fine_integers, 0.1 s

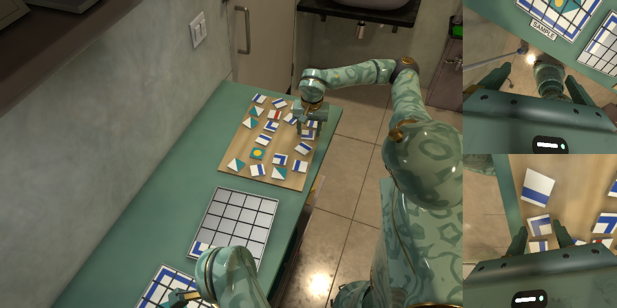R 358 -451 885, -1 0 -100, 100 -4 -1, 52. L 477 250 1087, 1 0 -100, 1 -100 0, 110. Base. Camera 391 454 1801, 17 -64 -75, -98 -18 -8
35799,-45112,88519,-22603,-21729,47,5204,47664,24991,108713,31397,169,172,11000,0,0,0

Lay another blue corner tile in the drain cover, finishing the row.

35842,-45121,87872,-22624,-21709,13,5204,47673,25023,108706,31393,171,171,11000,6,4,-2
